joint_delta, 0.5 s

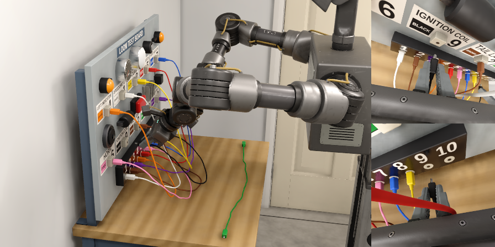R joints 100 22 -123 109 -45 -42 -6, 617 -143 97, 67 11 -73, -3 -98 -18, 13. L joints 107 33 -116 112 -41 -30 -13, 636 148 193, 66 -27 -70, -3 -94 34, 13. Torso joints 736. Base. Camera 254 1610 890, 16 -91 -39, -99 -17 0

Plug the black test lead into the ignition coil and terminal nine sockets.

R498499503477511516480487 L496493504474505515487487 B500500500
